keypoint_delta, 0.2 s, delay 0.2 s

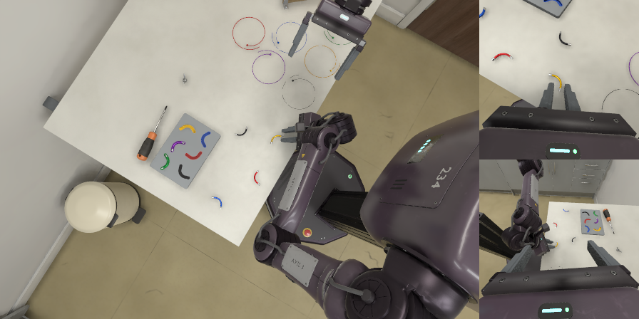R 177 620 282, -37 67 -65, -90 -9 42, 110. L 151 895 160, -56 82 6, 11 0 99, 20. Camera 940, 0 100 9, 100 0 0

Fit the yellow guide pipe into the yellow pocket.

R500500500500500500500500500 L485521506499499499499499499
